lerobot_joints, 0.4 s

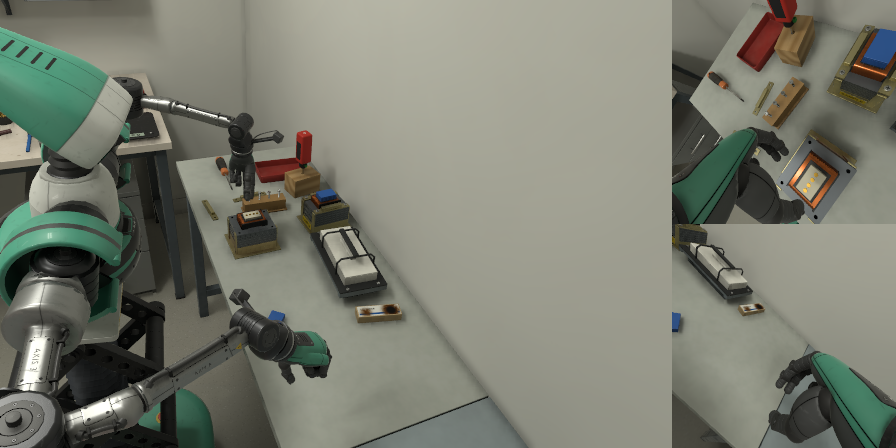R joints 83 98 -83 130 76 -50 20, 410 -317 191, 0 0 -100, 95 30 0, 30, tips 15 25 124, 24 69 126, 6 70 125, -10 40 66, -22 39 59. L joints 87 85 -88 115 81 -87 111, 397 362 152, -9 -50 -86, -15 -85 50, 61, tips 15 -9 124, 24 -85 125, 6 -85 125, -10 -40 66, -21 -39 60. Torso joints 290. Base. Camera 244 -912 1005, 26 76 -59, 96 -26 8
{"right_j1.pos": 82.7, "right_j2.pos": 97.5, "right_j3.pos": -83.5, "right_j4.pos": 129.9, "right_j5.pos": 76.3, "right_j6.pos": -49.6, "right_j7.pos": 19.8, "right_grip.pos": 31, "right_thumb_x.pos": 15.2, "right_thumb_y.pos": 24.6, "right_thumb_z.pos": 124.4, "right_index_x.pos": 24.0, "right_index_y.pos": 69.1, "right_index_z.pos": 125.6, "right_middle_x.pos": 6.3, "right_middle_y.pos": 69.5, "right_middle_z.pos": 125.3, "right_ring_x.pos": -10.1, "right_ring_y.pos": 40.1, "right_ring_z.pos": 65.8, "right_little_x.pos": -21.8, "right_little_y.pos": 39.5, "right_little_z.pos": 59.0, "left_j1.pos": 86.8, "left_j2.pos": 85.2, "left_j3.pos": -88.4, "left_j4.pos": 114.9, "left_j5.pos": 80.5, "left_j6.pos": -87.3, "left_j7.pos": 110.5, "left_grip.pos": 63, "left_thumb_x.pos": 15.2, "left_thumb_y.pos": -9.0, "left_thumb_z.pos": 124.4, "left_index_x.pos": 23.7, "left_index_y.pos": -85.0, "left_index_z.pos": 125.1, "left_middle_x.pos": 6.2, "left_middle_y.pos": -84.9, "left_middle_z.pos": 125.5, "left_ring_x.pos": -9.6, "left_ring_y.pos": -40.4, "left_ring_z.pos": 65.9, "left_little_x.pos": -21.2, "left_little_y.pos": -39.1, "left_little_z.pos": 59.6, "t1.pos": 289.9, "forward.pos": 0.0, "left.pos": 0.0, "turn_left.pos": 0.0}

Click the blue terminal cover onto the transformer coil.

{"right_j1.pos": 82.7, "right_j2.pos": 97.5, "right_j3.pos": -83.4, "right_j4.pos": 129.9, "right_j5.pos": 76.4, "right_j6.pos": -49.6, "right_j7.pos": 19.8, "right_grip.pos": 31, "right_thumb_x.pos": 15.2, "right_thumb_y.pos": 25.0, "right_thumb_z.pos": 124.7, "right_index_x.pos": 23.9, "right_index_y.pos": 69.2, "right_index_z.pos": 125.6, "right_middle_x.pos": 6.3, "right_middle_y.pos": 68.9, "right_middle_z.pos": 125.2, "right_ring_x.pos": -10.2, "right_ring_y.pos": 40.2, "right_ring_z.pos": 65.8, "right_little_x.pos": -21.6, "right_little_y.pos": 39.5, "right_little_z.pos": 59.1, "left_j1.pos": 94.6, "left_j2.pos": 78.2, "left_j3.pos": -96.1, "left_j4.pos": 119.9, "left_j5.pos": 75.7, "left_j6.pos": -85.8, "left_j7.pos": 93.4, "left_grip.pos": 67, "left_thumb_x.pos": 15.3, "left_thumb_y.pos": -7.0, "left_thumb_z.pos": 124.3, "left_index_x.pos": 23.6, "left_index_y.pos": -86.4, "left_index_z.pos": 125.0, "left_middle_x.pos": 6.2, "left_middle_y.pos": -86.4, "left_middle_z.pos": 125.4, "left_ring_x.pos": -9.6, "left_ring_y.pos": -40.4, "left_ring_z.pos": 65.9, "left_little_x.pos": -20.6, "left_little_y.pos": -39.3, "left_little_z.pos": 59.7, "t1.pos": 289.4, "forward.pos": 0.0, "left.pos": -0.1, "turn_left.pos": 0.0}
